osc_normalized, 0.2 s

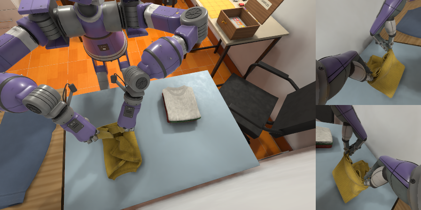R 535 -76 176, -14 4 -99, 83 56 -9, 0, tips 15 40 125, 22 53 127, 4 50 126, -13 47 122. L 528 53 176, -13 -5 -99, -88 46 9, 0, tips 15 -38 126, 21 -52 126, 3 -49 127, -13 -47 121. Base. Camera 777 100 758, -46 15 -88, 25 97 4

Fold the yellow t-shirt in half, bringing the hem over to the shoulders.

[0.000, 0.000, 0.000, 0.000, 0.000, 0.000, 1.00, 0.000, 0.000, 0.000, 0.000, 0.000, 0.000, 0.000, 0.000, 0.000, 0.000, 0.000, 0.000, 0.000, 0.000, 0.000, 0.000, 0.000, 0.000, 1.00, 0.000, 0.000, 0.000, 0.000, 0.000, 0.000, 0.000, 0.000, 0.000, 0.000, 0.000, 0.000, -0.018, -0.001, 0.000]
